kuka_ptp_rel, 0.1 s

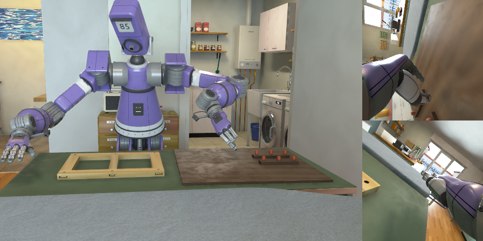R joints 66 38 -24 66 60 -33 -19, 713 -340 892, 46 7 -88, 86 19 47, 30, tips 55 104 74, 27 143 97, 4 153 102, -17 145 98. L joints 93 69 -78 114 29 -77 33, 530 386 930, 5 61 -79, -99 13 4, 19, tips 15 -23 124, 15 -70 125, 6 -43 74, -10 -40 66. Torso joints 421. Base. Camera 1775 82 1243, -98 8 -17, 8 100 1

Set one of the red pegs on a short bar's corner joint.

R: PTP_REL {A1 0.99, A2 -0.86, A3 0.14, A4 -2.25, A5 -0.11, A6 0.79, A7 -0.22}
R: GRIP(29.8)
L: PTP_REL {A1 -1.21, A2 2.63, A3 -0.16, A4 0.36, A5 -2.14, A6 1.50, A7 0.04}
